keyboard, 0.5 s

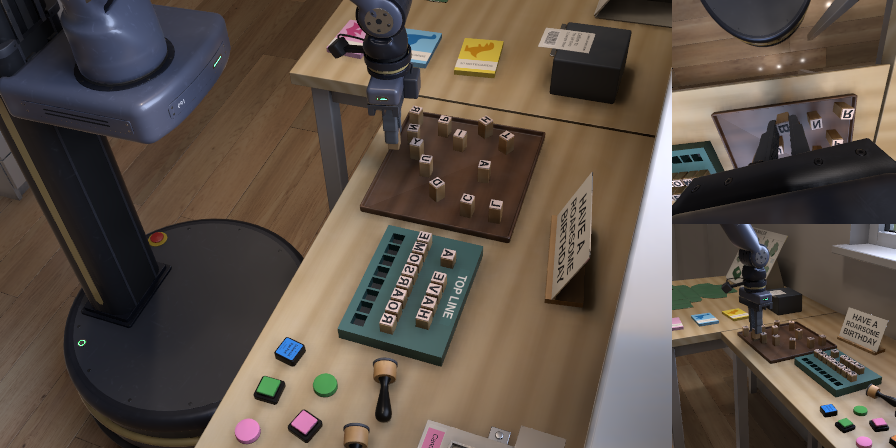R 10 805 975, 1 100 0, 23 0 97, 17. Base. Camera 869, -7 72 69, 99 10 0

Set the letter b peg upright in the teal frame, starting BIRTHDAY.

> a17 r21 s90 q22 x17
